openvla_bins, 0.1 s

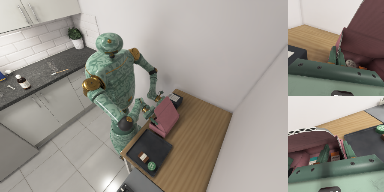R 114 197 1017, 72 69 -12, -64 58 -50, 45. L 239 100 1138, 81 51 -30, -57 55 -61, 3. Base. Camera 1003, -1 -70 -71

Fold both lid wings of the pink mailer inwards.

128 128 128 128 128 128 113 128 128 128 128 128 128 10 128 128 128
